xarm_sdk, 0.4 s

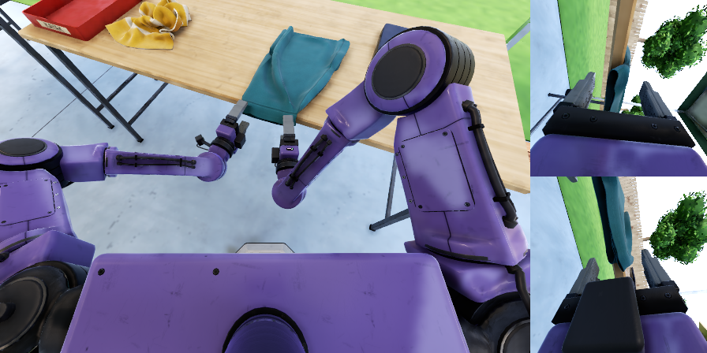R 508 -66 -4, 100 -1 -3, 3 -1 100, 79. L 566 70 -4, 92 -38 -3, 3 -1 100, 79. Base. Head 0 64. Camera 112 0 482, 44 0 -90, 0 -100 0
right.set_servo_cartesian([508.0, -65.6, -3.9, 91.7, -0.8, 89.4])
right.set_gripper_position(711)
left.set_servo_cartesian([565.7, 70.0, -3.5, 91.8, -0.1, 67.5])
left.set_gripper_position(717)
base.move(0.0, 0.0, 0.0)
head.move(0.0, 64.2)

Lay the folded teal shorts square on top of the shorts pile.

right.set_servo_cartesian([531.2, -70.0, -2.6, 91.8, -0.8, 89.4])
left.set_servo_cartesian([587.4, 58.7, -2.4, 92.0, -0.1, 67.5])
head.move(0.0, 64.1)
